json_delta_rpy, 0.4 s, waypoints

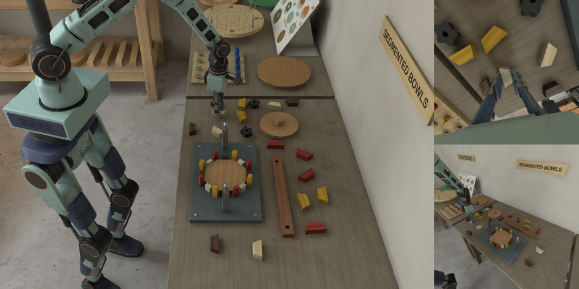R 441 335 31, 1 1 -100, 3 -100 -1, 23. Base. Camera 802 -863 1042, -21 69 -69, 96 29 0

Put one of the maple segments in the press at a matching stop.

{"arm": {"position": {"x": -0.6, "y": -0.1, "z": 3.4}, "grip": 0.09}}
